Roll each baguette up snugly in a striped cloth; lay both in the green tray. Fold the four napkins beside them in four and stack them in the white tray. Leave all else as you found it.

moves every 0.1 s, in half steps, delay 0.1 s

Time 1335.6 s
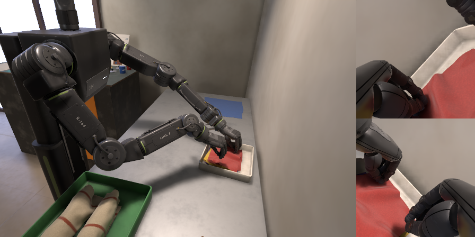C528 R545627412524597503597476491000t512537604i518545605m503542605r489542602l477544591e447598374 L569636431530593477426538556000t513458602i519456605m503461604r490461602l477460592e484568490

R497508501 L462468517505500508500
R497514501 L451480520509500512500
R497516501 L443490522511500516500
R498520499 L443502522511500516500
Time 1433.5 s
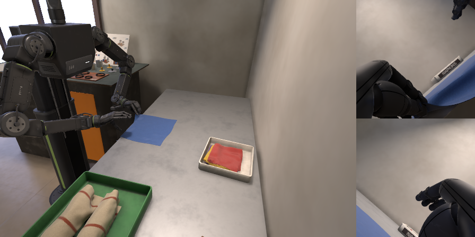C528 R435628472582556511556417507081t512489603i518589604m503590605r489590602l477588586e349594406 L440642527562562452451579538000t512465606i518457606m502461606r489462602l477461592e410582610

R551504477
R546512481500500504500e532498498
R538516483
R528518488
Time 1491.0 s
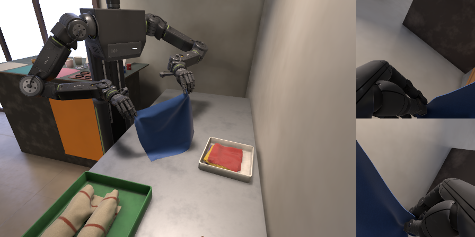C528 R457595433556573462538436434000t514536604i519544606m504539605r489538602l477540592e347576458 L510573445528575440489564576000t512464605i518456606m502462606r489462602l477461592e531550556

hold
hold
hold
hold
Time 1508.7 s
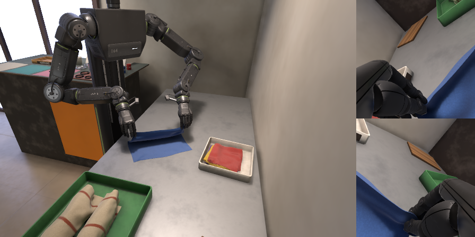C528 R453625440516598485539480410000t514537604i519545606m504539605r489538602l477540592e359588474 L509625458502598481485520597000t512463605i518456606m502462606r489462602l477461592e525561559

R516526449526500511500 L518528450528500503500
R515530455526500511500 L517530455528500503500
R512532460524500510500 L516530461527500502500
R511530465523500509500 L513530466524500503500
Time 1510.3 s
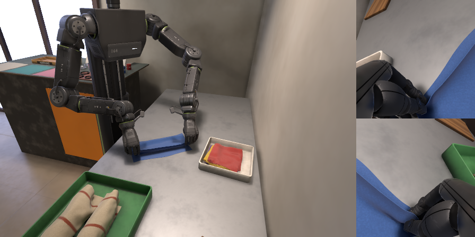C528 R458638426503599516539514409000t514537604i519545606m504539605r489538602l477540592e374588461 L514637444498599514484486598000t512463605i518456606m502462606r489462602l477461592e520554526

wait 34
R497502501 L501500503
R498504499502500501500 L501502503503500499500
R499508497 L502506501
R499510497503500502500 L503510499504500500500
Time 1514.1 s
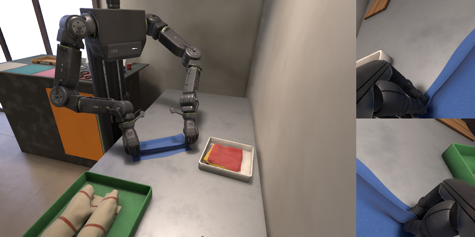C528 R458638426502599516539514409000t514537604i519545606m504539605r489538602l477540592e374589461 L514637444497599514485486598000t512463605i518456606m502462606r489462602l477461592e519554526

R498510496503500502500 L503510499504500500500
R497508498503500502500 L502508501
L501504503503500499500
R498502499
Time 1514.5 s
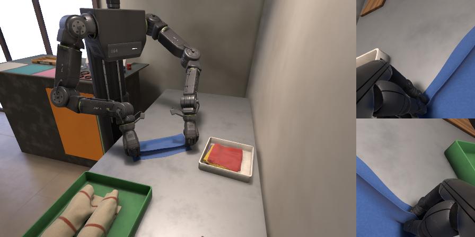C528 R458640425502598519539517409000t514537604i519545606m504539605r489538602l477540592e375588460 L515639444497599516485483597000t512462605i518456606m502462605r489462602l477461592e518554524

hold
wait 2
Rt501522489
Rt500515493i498489495m499499498r500504501l499504500 Lt502482492i498512495m501501498r500495500l498496501
Rt499498499i498502499m499510500r499513501l498514501 Lt501501498i499498499m500490500r499485502l498488501
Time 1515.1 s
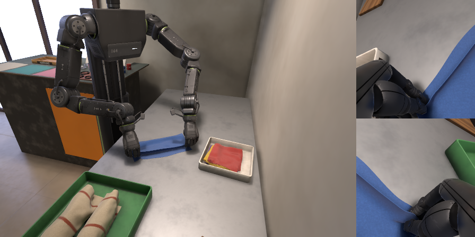C528 R458640425501598519539517409000t514537604i519545606m504539605r489538602l477540592e375588460 L514639444497598517485483597000t513462605i518456606m502462605r489462602l477461592e517555524

Rt498485500i499512499m499520501r500515500l499517500 Lt500514500i499488500m501482500r499483501l499480501
Rt498481501i499514500m500517501r500514500l501516500 Lt500520500i499487499m501482501r500484500l500486500
Rt498484501i499511499m500512500r501510500l502509499 Lt500518500i500489499m501487500r501491499l501493499
Rt500493500i499504499m500504499 Lt500508499i500495499m501495499r501496499l501496499
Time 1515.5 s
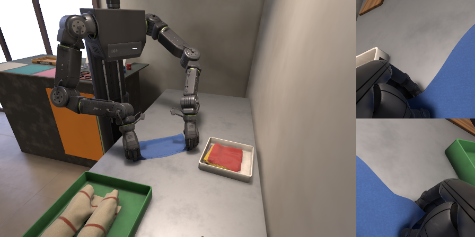C528 R457640425501598519539517409021t513524604i518557606m503557606r489555602l476558592e375588460 L515639444497598517485483597019t513476605i517444606m503444606r489443603l476443593e517555524

Rm500501500 Lt500502500i500499500m500499500l501497499
Ri500499500
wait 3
Rt500501500
hold
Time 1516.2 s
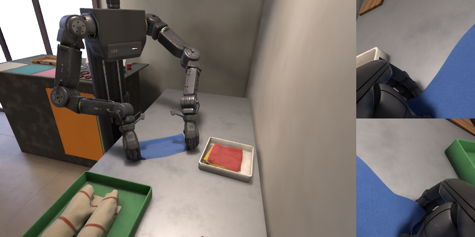C528 R457640425501598519539517409026t513520604i517558605m503559605r489559602l477560592e375588460 L515639444497598517485483597027t513480605i517441605m503441606r490441602l477440592e517555524

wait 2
R500498500498500499500 L500498500497500501500
R500498496495500497500 L502498497494500499500
R502498492489500496500 L502500492488500497500
R504500486485500494500 L504500489483500497500
R506500482482500492500 L505500484480500498500
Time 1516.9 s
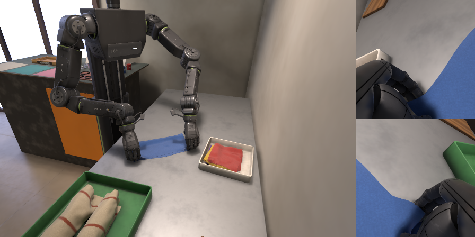C528 R458640424503599515539513409026t513520604i517558605m503559605r489559602l477560592e375588460 L515640442498599513485487598027t513480605i517441605m503441606r490441602l477440592e517555524

R505500480480500491500 L506498482479500497500
R506498478479500492500 L507498481479500497500
R506498478479500492500 L507498481479500497500
R508498479482500492500 L507500481479500497500
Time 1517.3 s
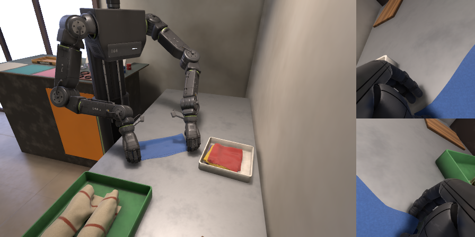C528 R459640419507600504539501408026t513520604i517558605m503559605r489559602l477561592e374589461 L516640439500600502485498599027t513480605i517441605m503441606r490441602l477440592e517557526

R508498479482500492500e501498498 L507498481480500495500
R507494481483500493500 L506494482483500497500
R507486481485500494500 L503486483485500498500
R505478484489500496500 L501478487488500497500
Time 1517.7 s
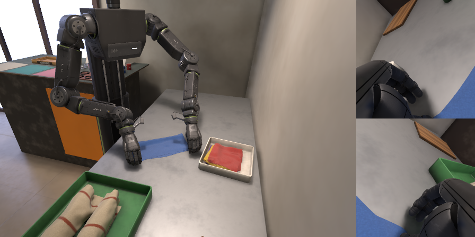C528 R461640415512599494539490408026t513520604i517558605m503559605r489559602l477560592e374589461 L518639435501600491485509598027t513480605i517441605m503441606r490441602l477440592e515560526

R505470487493500496500 L499470490489500498500
R503464490495500497500 L497464494
R503458495495500497500 L496458495494500499500
R502454501492500498500 L493452500494500499500e519488516
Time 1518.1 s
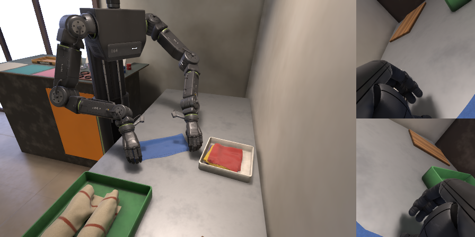C528 R462635413514599490539485409026t513520604i517558605m503559605r489559602l477561592e374588461 L518634433502599486485515598027t513480605i517441605m503441606r490441602l477440592e516560528

R500450507492500498500 L491450504492500498500e522488522
R498450511492500498500 L489450507493500500500
R498450511495500497500 L489452507493500500500
R499460509495500497500 L491460507
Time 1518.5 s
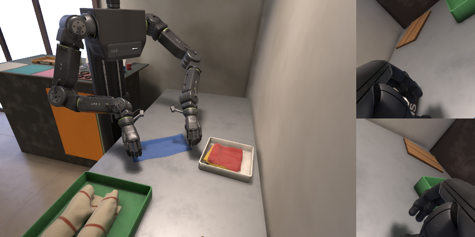C528 R462627413515598486539481410026t513520604i517558605m503559605r489559602l477561592e372588460 L516626433503598482485519597027t513480605i517441605m503441606r490441602l477440592e519558532

R499470506 L494470506496500500500
L495482504
hold
hold
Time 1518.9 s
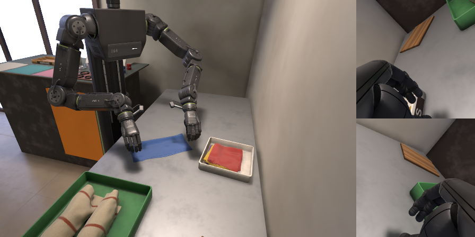C528 R462623414516597484538479410026t513520604i517558605m503559605r489559602l477561592e371588460 L515622433503598480485521597027t513480605i517441605m503441606r490441602l477440592e521557534

hold
R502498508500498500500t500496500i500504500m500503500r500504500l500504500 L498500508500498500500t500502500i500498500m500498500r500498500l500498500
R504500514500494500500t500490500i500509500m500509500r500509500l500508500 L494500515500496500500t500507500i500492500m500492500r500492500l500492500
R508502526502488501500i500509500m500509500r500509500 L488502528501490503500t500509500i500491500m500490500r500490500
R509502536502482501500l500506500 L482504538501486503500i500493500r500493500l500494500
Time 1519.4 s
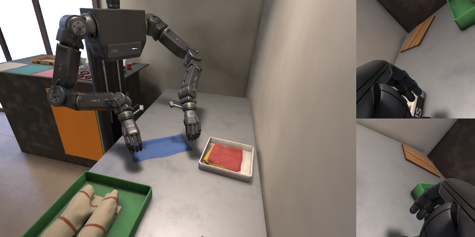C528 R462623415516597485540479411038t513514604i517564605m503564605r489565602l477566592e371588461 L515622434503598480483521596035t513484605i517436606m503436606r490436602l477434592e522558535

R514504550502474501500 L477506551500482504500l500496500
R518506560503468502500e488492488 L474508564500478504500
R520508568503462502500 L470508571501476505500
R523508572503460502500 L469508577501474505500
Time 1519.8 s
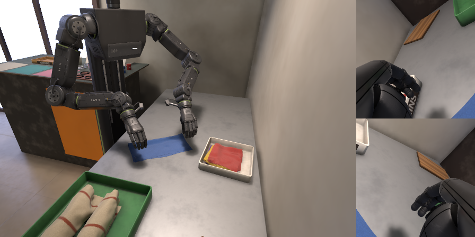C528 R465624423517598488553481418045t513511604i517568605m503568605r489569602l477571592e370587460 L511623443503598480473520594046t513489605i517432606m503431606r490431602l477429592e521563543

R523508572503460502500 L468510578501472505500
R524508574505460503500 L467510580500472507500e487528562
R525508575505458503500 L465510579500472507500e484524558
R525508575506458501500 L465510579500472507500e484522555
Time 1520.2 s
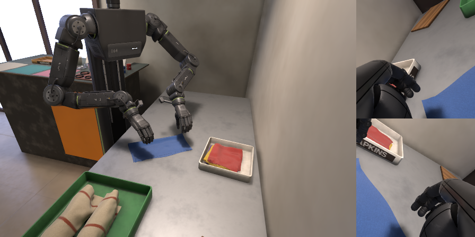C528 R469625436518598494571483432045t513511604i517568605m503568605r489569602l477571592e369586458 L506624456502598481457518589046t513489605i517432606m503431606r490431602l477429592e519569554

R525508573506458501500 L465510579501472505500e482522554
R524508574506460501500 L466510577501472505500
R525506573503460502500 L468510578501472505500
R525508575503458502500 L465510579501472505500
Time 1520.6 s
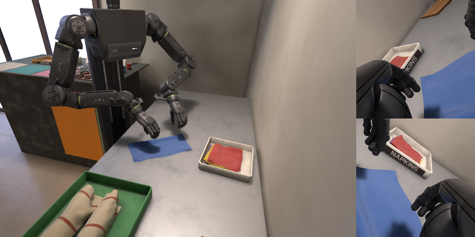C528 R473627448517599501586486450045t513511604i517568605m503568605r489569602l477571592e370586456 L500626469502598482443516580046t513489605i517432606m503431606r490431602l477429592e516572564

R526508574503458502500 L467510580501472505500
R525508573506458501500 L465510579503472506500
R524506570506460501500 L467510576501472505500e478510545
R522506569506462501500 L469510572501474505500
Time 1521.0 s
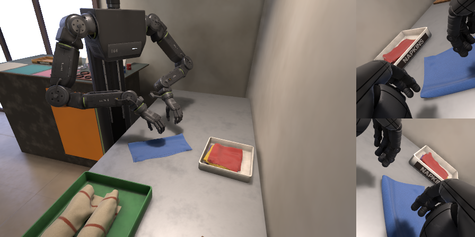C528 R478628461514599507595488472045t513511604i517568605m503568605r489569602l477571592e374585453 L495628482501598482430513570046t513490605i517432606m503431606r490431602l477429592e511575573

R520506561503466502500 L471510564501476505500
R517504550503472502500 L477508554501480505500
R513502538502480501500 L481504540501486503500
R507502527502486501500 L486502527501490503500e483506520
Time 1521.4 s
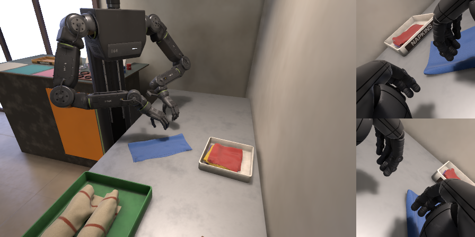C528 R481630471511599511599490490045t513511604i517568605m503568605r489569602l477571592e379585451 L491629492501599483421511560046t513490605i517432606m503431606r490431602l477429592e508576580

R505500515 L491502516
R500500507
hold
hold
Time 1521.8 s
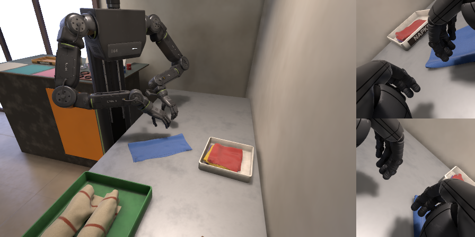C528 R482630473510599512599490494045t513511604i517568605m503568605r489569602l477571592e382585450 L490630495500599483419510557046t513489605i517432606m503431606r490431602l477429592e506577583

hold
hold
hold
L498498499
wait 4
B501495505
B503487513
B506477523
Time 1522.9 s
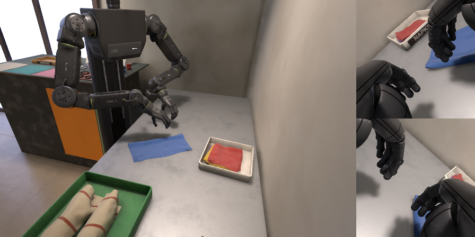C528 R482630473510599512599490495045t513511604i517568605m503568605r489569602l477571592e381585450 L490630495500599483418510557046t513490605i517432606m503431606r490431602l477429592e505577582

B509468531
B511459540
B513452547
B515446553
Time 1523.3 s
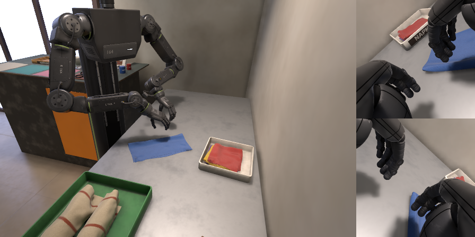C528 R481630468509599513599490504045t513511604i517568605m503568605r489569602l477571592e383585435 L486630490502599483414510549046t513490605i517432606m503431606r490431602l477429592e494577578

B517442558
B518438563
L498500499 B519435565
B520434566
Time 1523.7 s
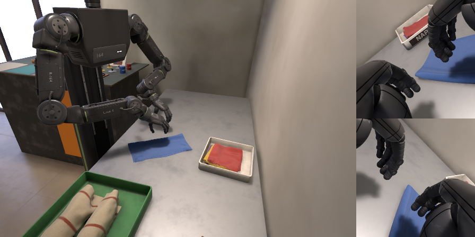C528 R480630458507599515597490521045t513511604i517568605m503568605r489569602l477571592e389585409 L482629481505599484406510534046t513490605i517432606m503431606r490431602l477429592e474577569

B520434565
B519436564
B518439561
B516444556
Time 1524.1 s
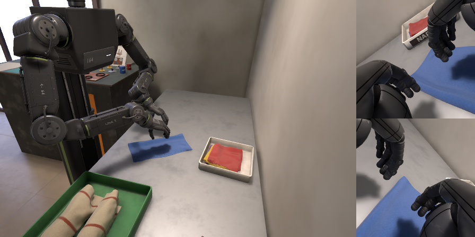C528 R481630445504599516591490540045t513511604i517568605m503568605r489569602l477571592e402585380 L478630468508599485402510515046t513490605i517432606m503431606r490431602l477429592e453577554

B514449550
B512456544
B510464536
B507473528
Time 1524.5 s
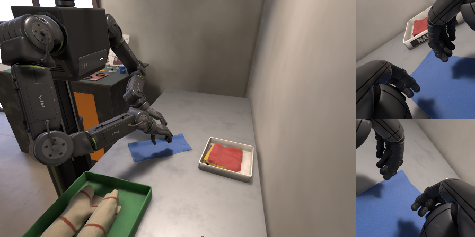C528 R484630436501599516584490553045t513511604i517568605m503568605r489569602l477571592e415585360 L477630458510599487400510499046t513490605i517432606m503431606r490431602l477429592e440577539

B505481519
B502491509
hold
hold
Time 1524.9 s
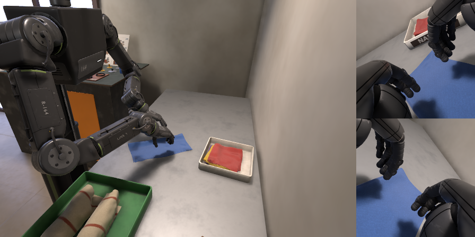C528 R485630433500599517581490558045t513511604i517568605m503568605r489569602l477571592e422585353 L478630455511599487401510493046t513489605i517432606m503431606r490431602l477429592e435577533

hold
hold
hold
R498504499 L498504499
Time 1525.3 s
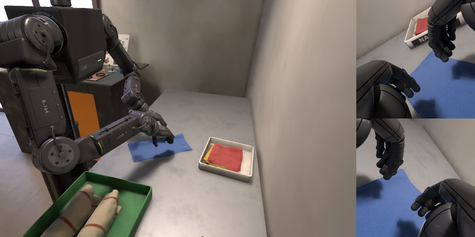C528 R485630434500599516581490558045t513511604i517568605m503568605r489569602l477571592e422585353 L477630456511599487401510493046t513489605i517432606m503431606r490431602l477429592e435577534

R499508502499500502500 L499508502499500502500
R501518503498498503500 L499518502498500503500
R502524504499498506500 L501526503499498506500
R503532502499498506500 L501534503499498506500
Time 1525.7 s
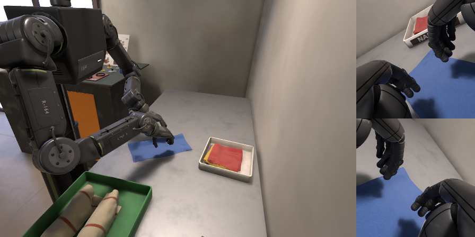C528 R485631434499599516581491558045t513511604i517568605m503568605r489569602l477571592e422585353 L477631455510599487401509493046t513490605i517432606m503431606r490431602l477429592e435577534

R503534502498498508500 L502536504499498506500
R503534502499498506500 L501534503499498506500
R502530501499498506500 L501530503497500505500
R500524500 L499524502498500503500
